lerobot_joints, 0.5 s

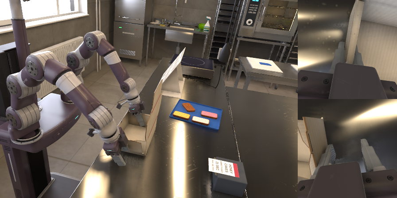R joints 14 14 24 86 30 48 -35, 520 -216 85, 28 31 -91, 10 -95 -30, 56. L joints -9 20 11 111 -9 12 18, 513 127 26, 44 -3 -90, 1 -100 4, 13. Torso joints 590. Base. Camera 725 -863 691, -17 87 -46, 97 24 9
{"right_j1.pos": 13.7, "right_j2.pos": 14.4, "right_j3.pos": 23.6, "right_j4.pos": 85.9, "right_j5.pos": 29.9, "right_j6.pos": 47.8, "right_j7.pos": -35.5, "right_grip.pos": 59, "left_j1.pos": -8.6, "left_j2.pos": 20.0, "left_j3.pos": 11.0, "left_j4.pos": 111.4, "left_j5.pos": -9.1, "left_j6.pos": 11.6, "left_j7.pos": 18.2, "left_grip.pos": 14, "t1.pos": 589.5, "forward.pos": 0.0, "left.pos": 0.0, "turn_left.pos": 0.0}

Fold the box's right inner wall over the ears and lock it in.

{"right_j1.pos": 5.3, "right_j2.pos": 13.5, "right_j3.pos": 22.8, "right_j4.pos": 86.4, "right_j5.pos": 31.0, "right_j6.pos": 47.3, "right_j7.pos": -27.8, "right_grip.pos": 100, "left_j1.pos": -10.8, "left_j2.pos": 20.4, "left_j3.pos": 12.2, "left_j4.pos": 110.7, "left_j5.pos": -27.2, "left_j6.pos": 12.0, "left_j7.pos": 36.8, "left_grip.pos": 0, "t1.pos": 591.2, "forward.pos": 0.0, "left.pos": -0.1, "turn_left.pos": 0.0}
